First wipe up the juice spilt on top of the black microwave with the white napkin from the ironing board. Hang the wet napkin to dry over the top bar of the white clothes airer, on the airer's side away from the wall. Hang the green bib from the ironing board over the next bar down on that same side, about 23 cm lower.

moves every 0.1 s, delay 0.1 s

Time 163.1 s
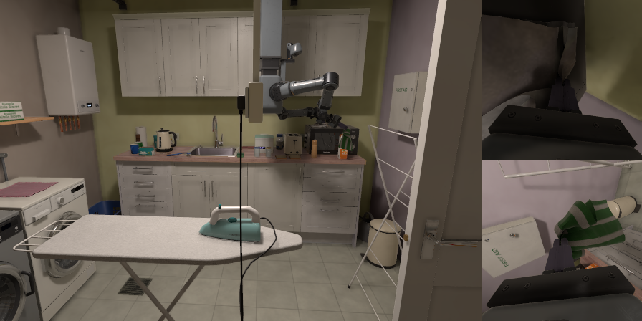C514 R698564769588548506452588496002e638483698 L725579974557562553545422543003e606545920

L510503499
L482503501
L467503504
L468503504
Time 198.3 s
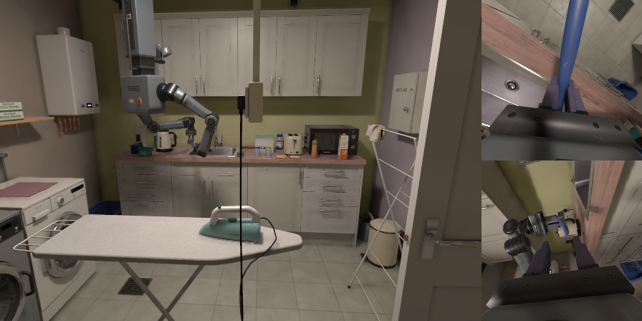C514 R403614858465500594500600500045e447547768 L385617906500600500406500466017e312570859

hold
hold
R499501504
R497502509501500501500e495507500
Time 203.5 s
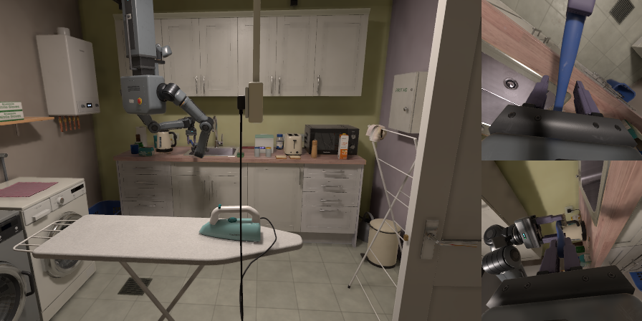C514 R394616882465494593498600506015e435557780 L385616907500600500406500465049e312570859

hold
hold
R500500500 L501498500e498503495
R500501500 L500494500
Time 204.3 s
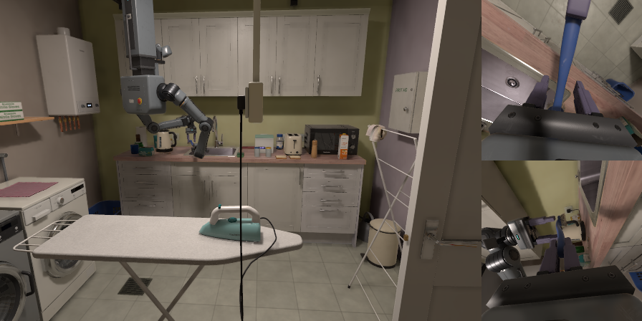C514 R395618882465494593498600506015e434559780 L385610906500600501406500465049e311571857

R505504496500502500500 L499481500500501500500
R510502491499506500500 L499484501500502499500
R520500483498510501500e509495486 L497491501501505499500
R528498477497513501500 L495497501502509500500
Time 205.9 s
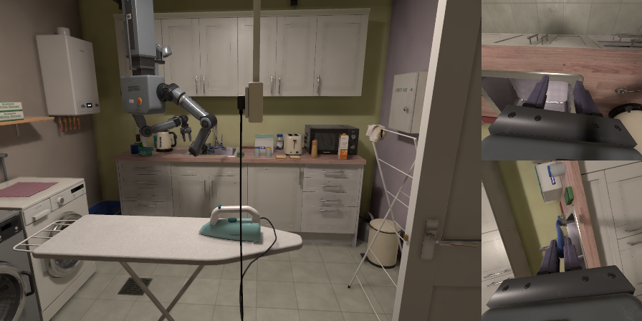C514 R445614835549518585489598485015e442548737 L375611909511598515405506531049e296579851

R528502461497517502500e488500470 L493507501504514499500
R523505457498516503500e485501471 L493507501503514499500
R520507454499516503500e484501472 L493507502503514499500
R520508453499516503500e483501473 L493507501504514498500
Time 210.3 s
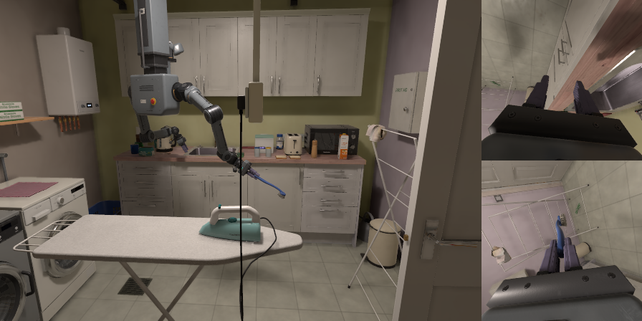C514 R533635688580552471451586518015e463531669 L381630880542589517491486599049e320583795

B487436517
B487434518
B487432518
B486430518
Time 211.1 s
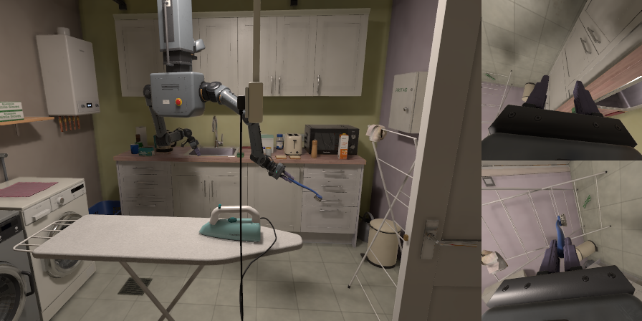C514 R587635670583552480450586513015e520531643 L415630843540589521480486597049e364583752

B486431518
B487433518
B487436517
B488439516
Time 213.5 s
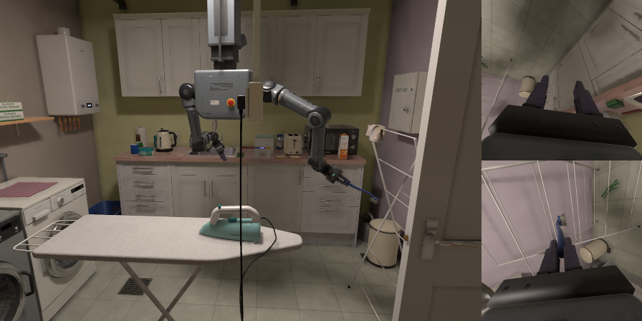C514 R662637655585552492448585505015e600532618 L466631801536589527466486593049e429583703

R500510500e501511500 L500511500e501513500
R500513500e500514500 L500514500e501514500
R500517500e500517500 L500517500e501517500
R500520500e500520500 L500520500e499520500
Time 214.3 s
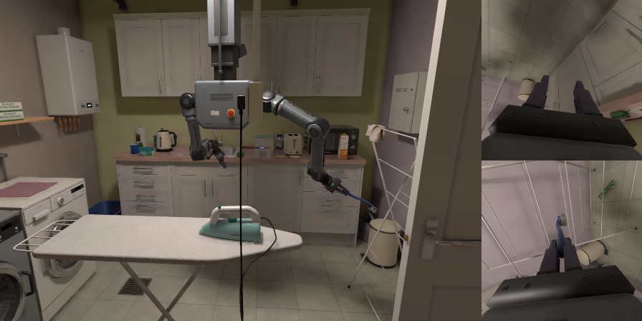C514 R662654655585552492448585505015e600549618 L466648801536589527466486593049e428599703

R501520500e500520500 L500520500e499520500
R500519500e500519500 L500519499e500520500
R500519500e500519500 L500519500e500520500
R500520499e500520500 L500521500e500520500
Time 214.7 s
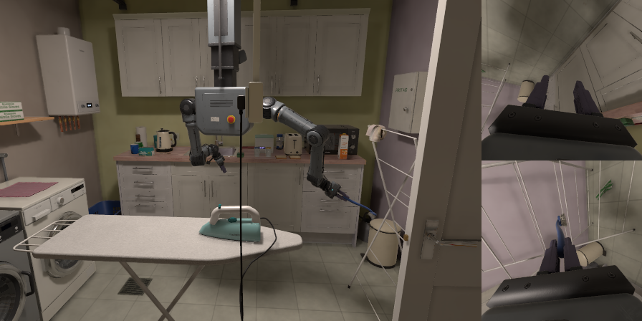C514 R662663655585552492448585505015e600558618 L466657801536589527466486593049e427608703

R500519500e500519500 L500520500e501520500
R500520500e500520500 L500520500e500520500
R501519500e500520500 L501519500e501520500
R500518500e501518500 L500518500e501520500
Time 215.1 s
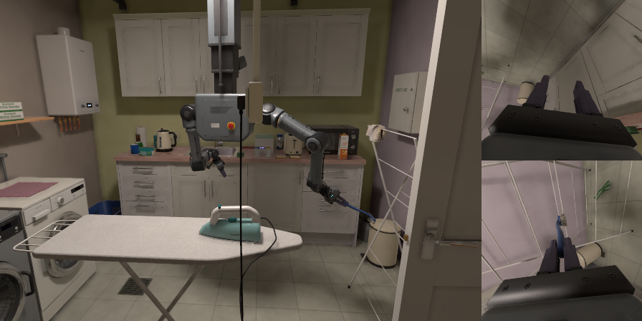C514 R662672655585552492448585505015e600567618 L466666801536589527466486593049e428617703

R500520500e500520500 L500520500e500520500
R500520500e500521500 L500521500e500520500
R500519500e500519500 L500520500e501520500
R500519500e501519500 L500519500e501520500
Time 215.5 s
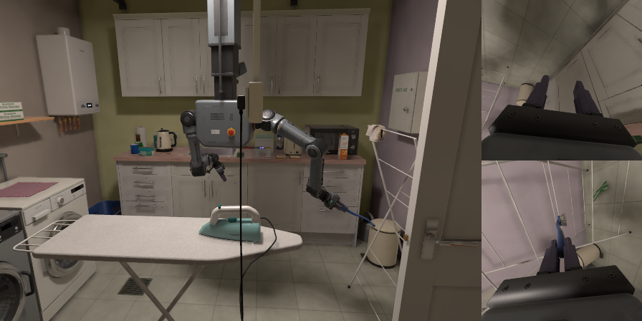C514 R662680655585552492448585505015e600576618 L466675801536589527466486593049e428626703

R501521500e500521500 L500520500e499521500
R500520500e500521500 L500520500e500521500
R500521500e500521500 L500521500e499520500
R500520500e500521500 L501521500e499520500
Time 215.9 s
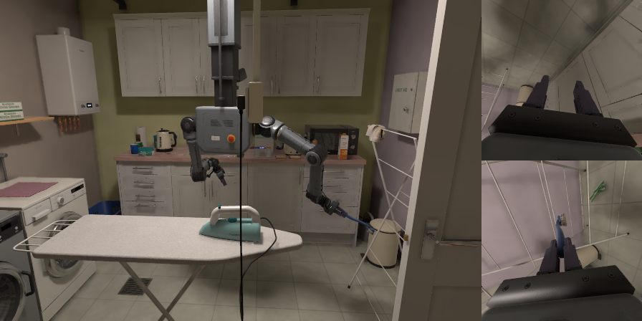C514 R662690655585552492448585505015e600586618 L466684801536589527466486593049e428635703

R500519500e500520500 L500520500e500520500
R500519500e500519500 L500519500e501520500
R501520500e500520500 L500520500e500520500
R500520500e500520500 L500520500e500520500
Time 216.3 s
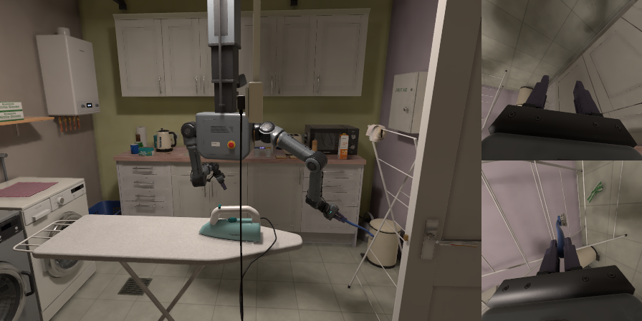C514 R662699655585552492448585505015e600595618 L466693801536589527466486593049e428644703

R500520500e500520500 L500521500e500520500
R500519500e500519500 L500520500e501520500
R500519500e500520500 L500520500e500520500
R500520500e500520500 L500520500e500520500
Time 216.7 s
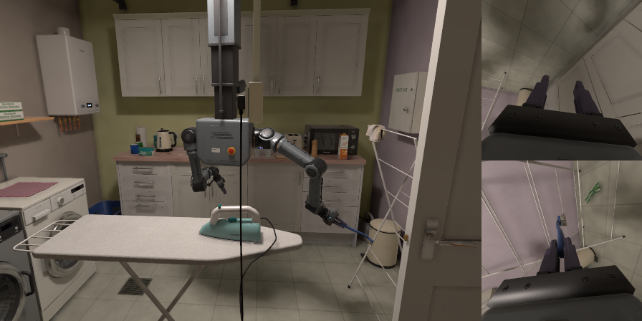C514 R662707655585552492448585505015e600603618 L466702801536589527466486593049e428653703

R500520500e500520500 L500520500e500520500
R500519500e500519500 L500519500e501520500
R500520500e500520500 L501520500e500520500
R501521500e500521500 L501520500e499520500
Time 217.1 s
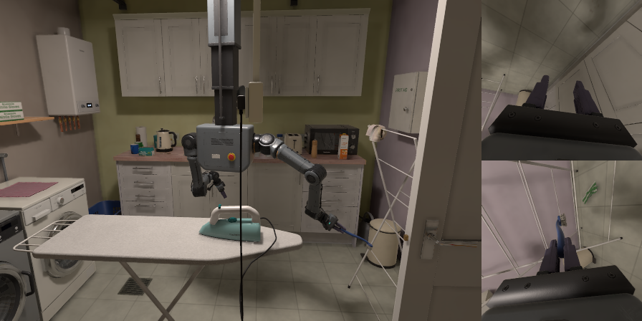C514 R662717655585552492448585505015e600612618 L466711801536589527466486593049e428662703

R500520500e500520500 L500520500e500520500
R500518500e501518500 L499519500e501520500
R500519500e500519500 L500520500e500520500
R501520500e500520500 L501520500e500520500
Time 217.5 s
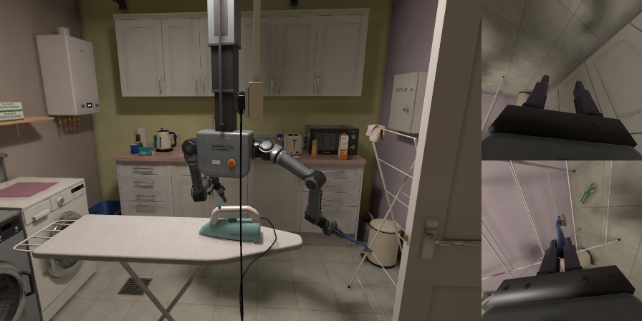C514 R662725655585552492448585505015e600621618 L466720801536589527466486593049e428671703

R500519500e500519500 L500519500e501520500
R500517500e501517499 L500517500e503520500
R500514500e502514499 L500514500e505520500
R501510500e502511499 L500511500e504515500
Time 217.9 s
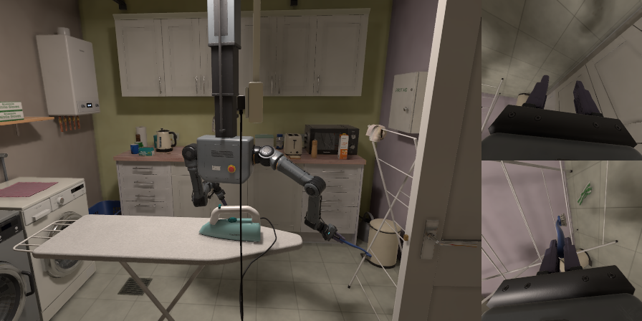C514 R662733655585552492448585505015e600629618 L466727801536589527466486593049e429680703

R501507500e500508500 L500508500e501509500
R500505500e500505501 L500505500e499504500
L500502500
hold
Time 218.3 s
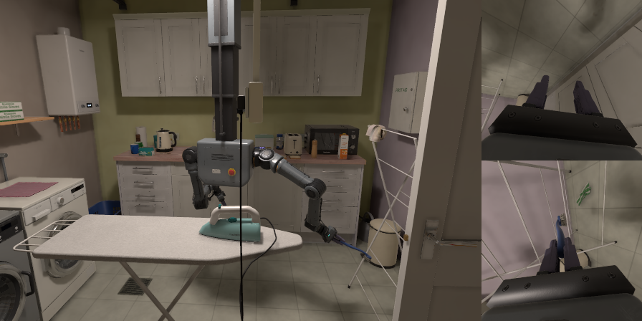C514 R662735655585552492448585505015e600631618 L466730801536589527466486593049e429683703

hold
hold
hold
R500501500 L500501500
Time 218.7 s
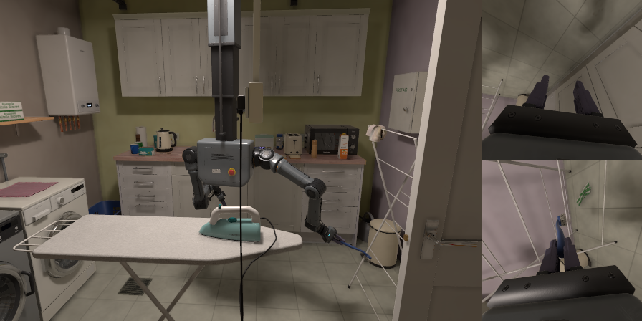C514 R662735655585552492448585505015e600631618 L466729801536589527466486593049e429683703

R500503500e500503500 L500504500e499503500
R500507500e500507500 L500508500e500508500
R500512500e500512500 L500512500e500513500
R500516500e500516500 L500516500e500517500
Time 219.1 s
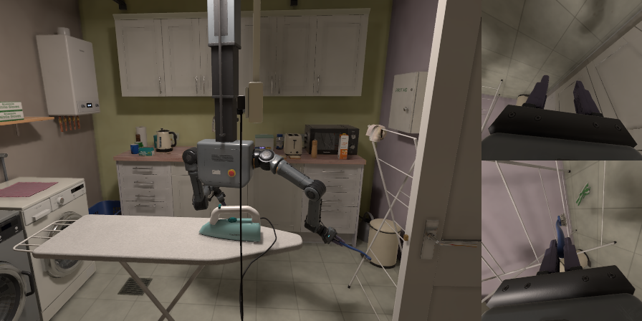C514 R662739655585552492448585505015e600634618 L466733801536589527466486593049e429686703

R500520500e499520500 L500520500e500520500
R500524500e498524500 L500524500e498521499
R500525500e498526501 L500526500e495521499
R500522500e499522500 L499523500e497520500
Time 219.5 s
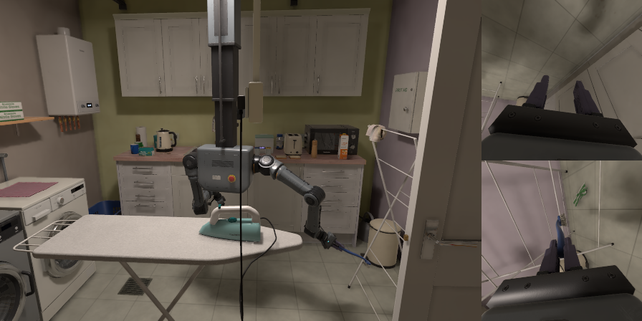C514 R662749655585552492448585505015e600645618 L466743801536589527466486593049e428695703

R500520500e500520500 L499520500e500520500
R501520500e500519500 L501519500e500520500
R501520500e500520500 L501520500e499520500
R500520500e500521500 L500521500e499520500
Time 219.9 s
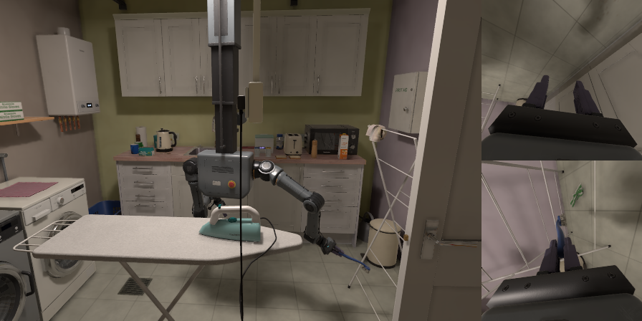C514 R663758655585552492448585505015e600654618 L466752801536589527466486593049e428704703

R500520500e500520500 L500520500e500520500
R500520500e500520500 L500521500e500520500
R500519500e500519500 L500520500e501520500
R500520500e500520500 L500520499e500520499
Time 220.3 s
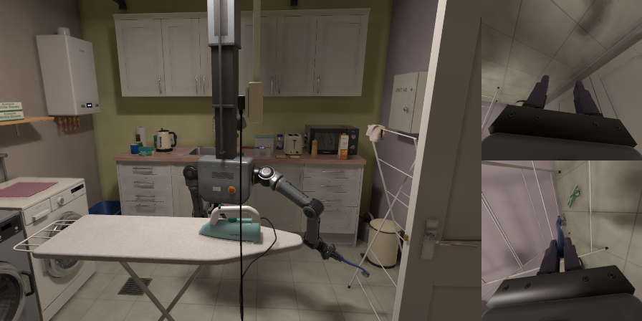C514 R662767655585552492448585505015e600663618 L466761801536589527466486593049e428713703

R500520500e500520500 L501519500e500520500
R500520500e500520500 L500521500e499520500
R500519500e500519500 L500520500e500520500
R500519500e500519500 L500520500e500520500
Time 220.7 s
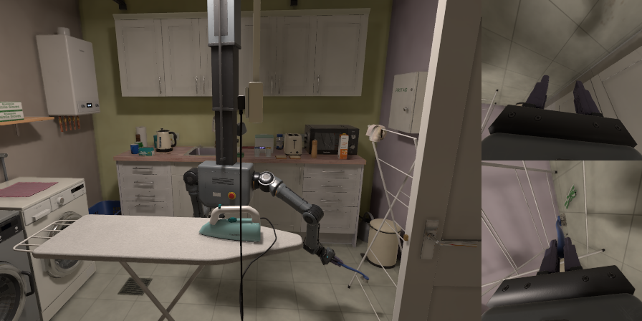C514 R662776655585552492448585505015e600672618 L466771801536589527466486593049e427722703

R500520499e500520500 L500520500e500520500
R501520500e500520500 L500520500e500520500
R501519500e500519500 L500519500e501520500
R500519500e500519500 L500519500e501520500
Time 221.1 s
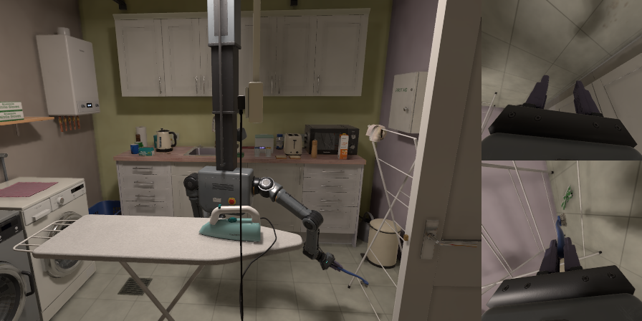C514 R662785655585552492448585505015e600681618 L466779801536589527466486593049e428731703

R500519500e500519500 L501519500e500520500
R500519500e500520500 L500520500e500520500
R500519500e500520500 L500520500e500520500
R500519500e501519500 L500519500e501520500
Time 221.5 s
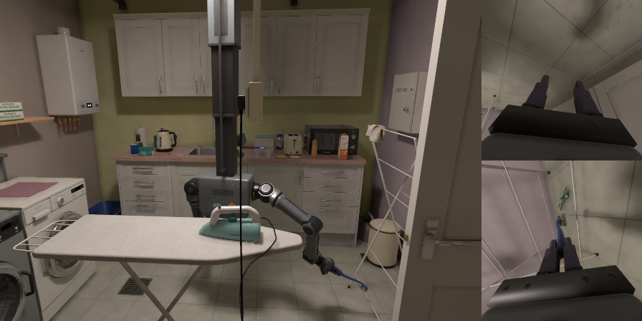C514 R662794655585552492448585505015e600690618 L466788801536589527466486593049e428740703

R500516500e502516499 L500516500e504520500
R501511500e502512499 L500511500e505517500
R501506500e501507500 L501507500e503510500
hold
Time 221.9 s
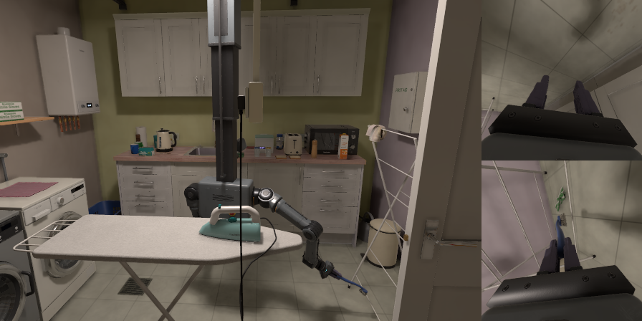C514 R662799655585552492448585505015e600695618 L466793800536589527466486593049e429747703

hold
hold
R500501500
hold
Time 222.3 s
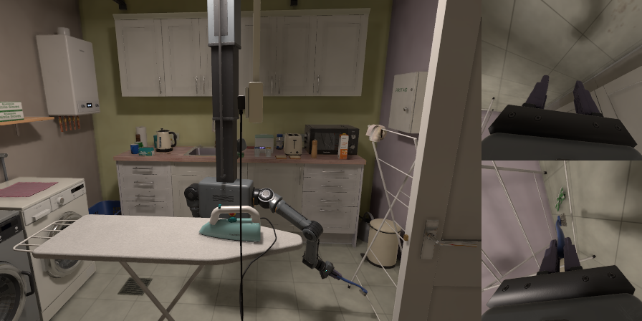C514 R662799655585552492448585505015e600695618 L466794801536589527466486593049e429746703

L500500500 B500499500
B499493500
B498482500
B496470500
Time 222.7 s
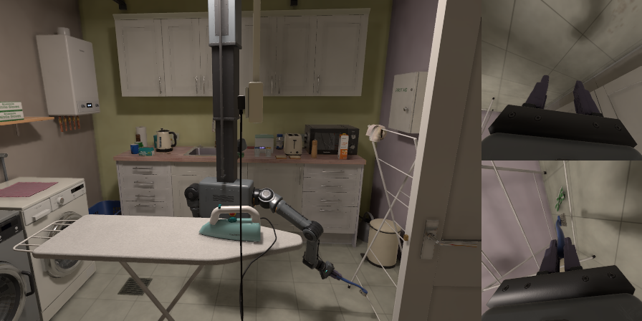C514 R664800654585552492448585505015e604695617 L467793800536589527466485593049e433746702

B495459501
B494449501
B493443501
B492439500
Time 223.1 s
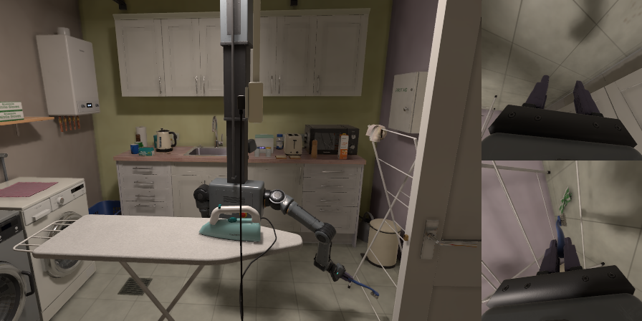C514 R686799646585552493448586505015e624695609 L489793791536589527466486593049e453746694

B492437500
B492438501
B492441501
B493447501
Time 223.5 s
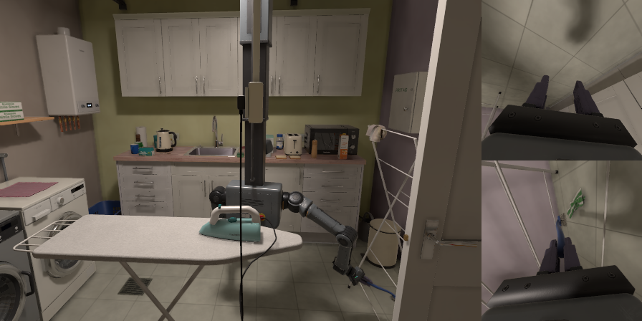C514 R712799636585552493448586505015e650695599 L515794781536589527466486593049e478746683

B494455500
B496464500
B496482500
hold
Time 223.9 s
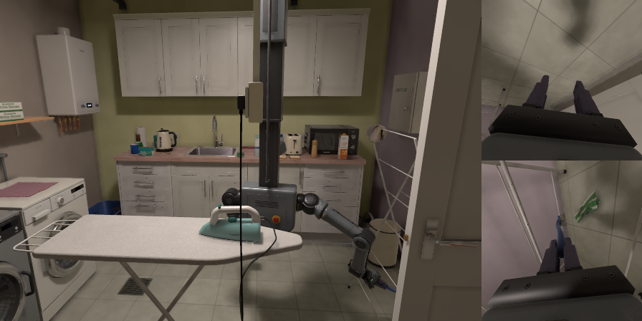C514 R729798629585551493449586505015e664695593 L532794774537589527465486593049e493746677

hold
R490504502
hold
hold
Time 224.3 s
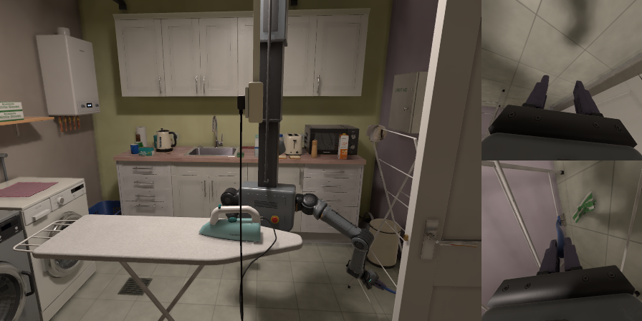C514 R723800631585552493448585505015e663695593 L526793776536589527465485593049e492746677

hold
hold
hold
hold
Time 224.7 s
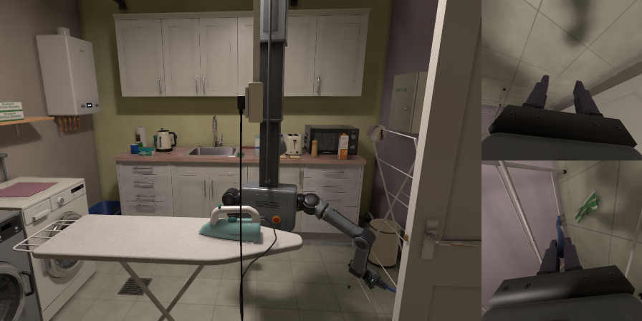C514 R726799630585552493448585505015e664695593 L529794775536589527465486593049e492746677

hold
hold
R505505499
R506513498
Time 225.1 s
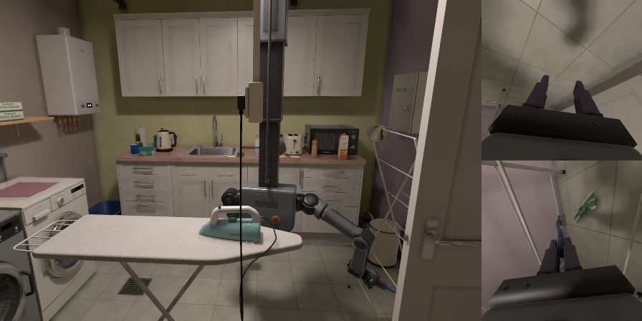C514 R726800630585552493448586505015e663696593 L529794775536589527465486593049e492746677

R508524498
R512534498
R515539497
R517539497
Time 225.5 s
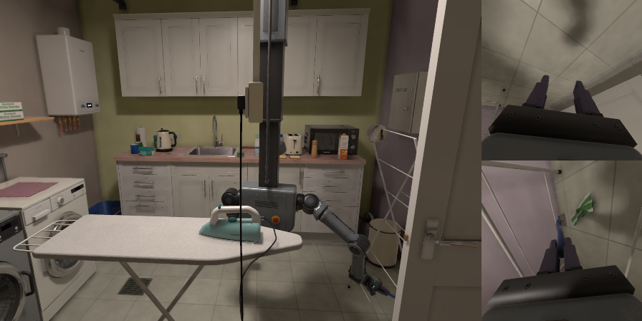C514 R731814629585552493449586505015e657710598 L528793775536589527465486593049e492746677

R520534498
R521528498500501502500
R523521497500501504500
R524515497500500505500
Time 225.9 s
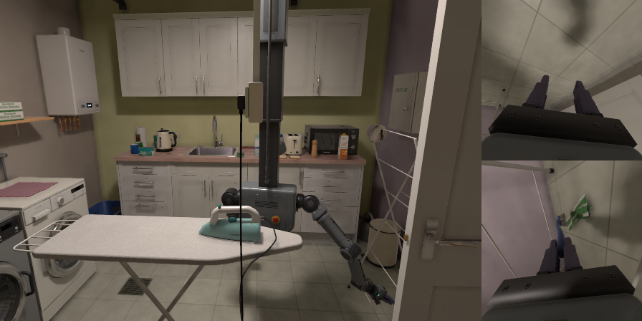C514 R741827627584554492446584505015e653722609 L528793775536589527465486593049e492746677

R524511498500500505500
R520510498500500505500
R514510499500500505500
R509509500500500505500
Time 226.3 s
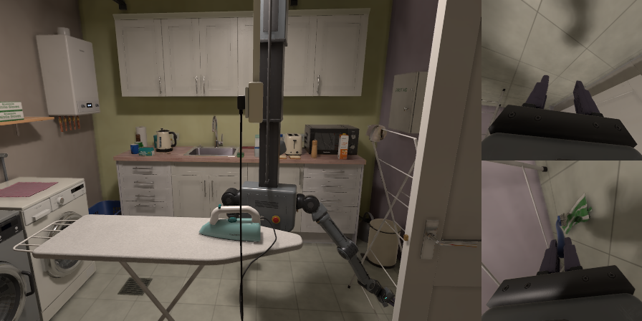C514 R750832626579561493439579505015e654726620 L529794775536589527465486593049e492746677

R505507500
R503505499500501502500
hold
R501500500500500500500
